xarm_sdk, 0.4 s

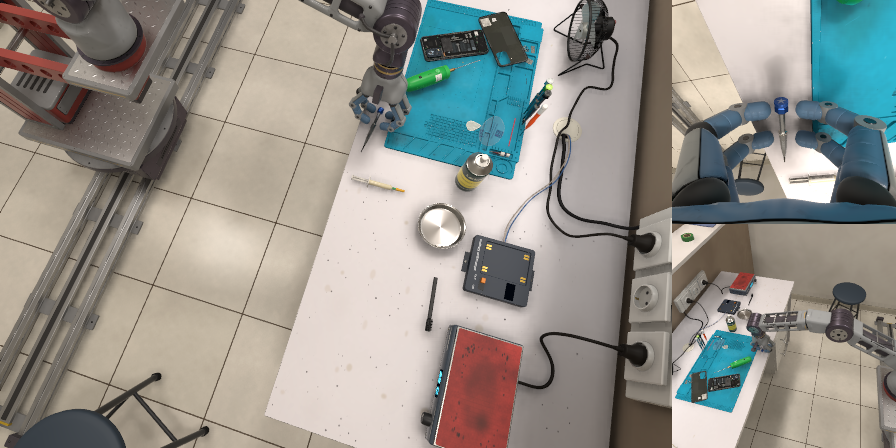R 1068 -54 2, -2 -17 -99, 99 -14 0, 24, tips 18 -20 130, 18 20 130, -18 20 130, -18 -20 131. Base. Camera 1138 -539 773, -11 27 -96, 96 29 -3
arm.set_servo_cartesian([1067.8, -53.5, 2.2, 179.9, 9.8, 82.1])
arm.set_gripper_position(160)
arm.move_thumb(18.4, -20.2, 130.4)
arm.move_index(18.4, 19.6, 130.5)
arm.move_middle(-18.4, 20.0, 130.3)
arm.move_ring(-18.4, -19.7, 130.8)
base.move(0.0, 0.0, 0.0)

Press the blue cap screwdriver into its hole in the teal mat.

arm.set_servo_cartesian([1067.8, -53.6, 1.4, 180.0, 9.9, 82.1])
arm.set_gripper_position(76)
arm.move_thumb(18.4, -13.7, 130.4)
arm.move_index(18.4, 12.3, 130.7)
arm.move_middle(-18.4, 12.5, 130.3)
arm.move_ring(-18.4, -12.2, 130.9)
